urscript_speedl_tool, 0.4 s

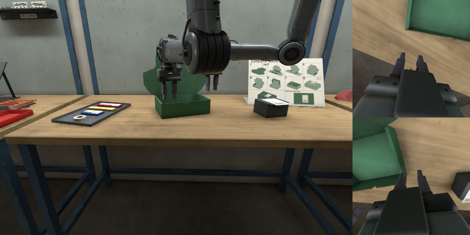R 189 195 1000, 0 100 0, 96 0 28, 33. L -34 195 813, 0 100 0, 96 0 28, 33. Base. Camera 323, -1 34 94, 100 2 0

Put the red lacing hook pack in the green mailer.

speedl(in_tool([0.000, 0.000, 0.000, 0.00, 0.00, 0.00]), a=5) # right
rq_move(165) # right
speedl(in_tool([0.001, 0.000, 0.000, 0.00, 0.00, 0.00]), a=5) # left
rq_move(165) # left
set_base([0.028, 0.012, -0.301])
